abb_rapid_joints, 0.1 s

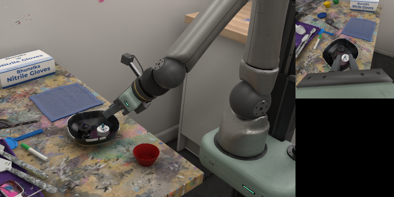R joints 20 -4 6 142 -80 34 -63, 385 -210 90, 33 -65 -69, -89 -45 0, 26. Torso joints 358. Camera 812 445 577, -56 -66 -50, -77 63 4
MoveAbsJ [19.7,-3.6,6.1,142.5,-80.1,33.8,-63.0], vmax, fine, tool0;
g_MoveTo 25.7;
Set_torso [357.6];

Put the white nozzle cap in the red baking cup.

MoveAbsJ [20.8,0.7,5.1,142.5,-88.6,32.3,-55.4], vmax, fine, tool0;
g_MoveTo 16.7;
